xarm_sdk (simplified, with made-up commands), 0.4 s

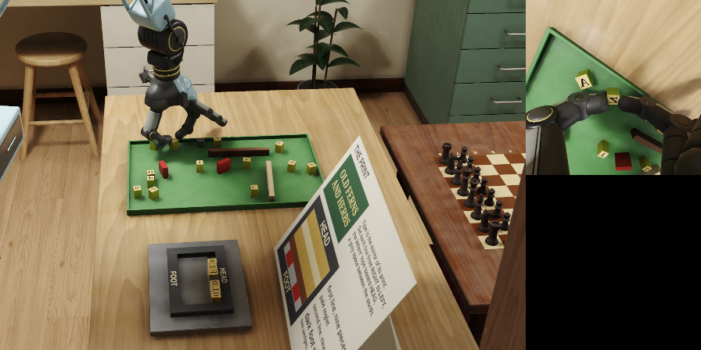R 464 422 29, 5 5 -100, 73 68 7, 11, tips 0 -18 158, 30 124 157, 0 16 160, -30 125 157. Camera 698 -1245 1030, -1 84 -55, 100 3 3
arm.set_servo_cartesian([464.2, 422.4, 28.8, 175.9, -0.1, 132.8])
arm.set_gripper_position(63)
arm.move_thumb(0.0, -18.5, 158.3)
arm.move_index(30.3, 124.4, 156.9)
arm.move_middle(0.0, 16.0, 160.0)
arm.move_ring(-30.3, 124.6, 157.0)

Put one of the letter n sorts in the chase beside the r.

arm.set_servo_cartesian([464.3, 422.8, 33.2, 175.9, -0.1, 132.9])
arm.set_gripper_position(0)
arm.move_thumb(0.0, -15.5, 155.9)
arm.move_index(30.3, 112.5, 166.1)
arm.move_middle(0.0, 10.8, 157.7)
arm.move_ring(-30.3, 112.7, 166.2)
